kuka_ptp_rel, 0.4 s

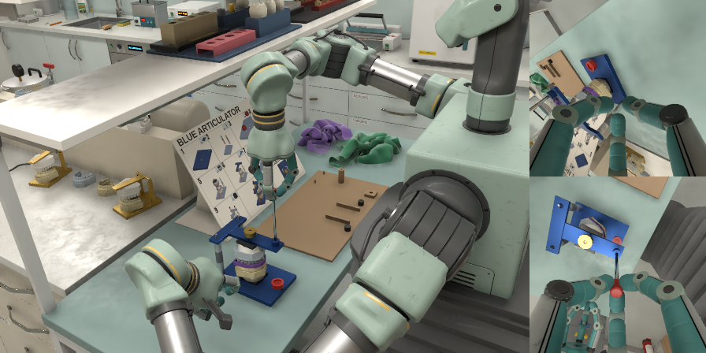R joints 106 5 -84 102 -112 116 67, 387 57 261, 1 -2 -100, -99 13 -1, 7, tips 0 -13 144, 10 4 144, -9 4 144. L joints 24 53 -12 120 -119 107 106, 405 230 126, 9 -66 -74, -10 74 -67, 12, tips 0 15 147, 12 -7 146, -12 -7 147. Torso joints 446. Base. Camera -81 758 763, 50 -72 -48, -84 -54 -6

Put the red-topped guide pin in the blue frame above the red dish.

R: PTP_REL {A1 -6.43, A2 0.42, A3 -3.51, A4 3.35, A5 -4.77, A6 -4.76, A7 4.49}
R: GRIP(21.1)
R: SET_thumb({thumb_x 0.0, thumb_y 0.1, thumb_z 0.9})
R: SET_index({index_x -0.7, index_y 0.5, index_z -1.0})
L: PTP_REL {A1 -0.02, A2 0.01, A3 0.03, A4 0.07, A5 0.00, A6 0.00, A7 0.04}
L: GRIP(12.5)
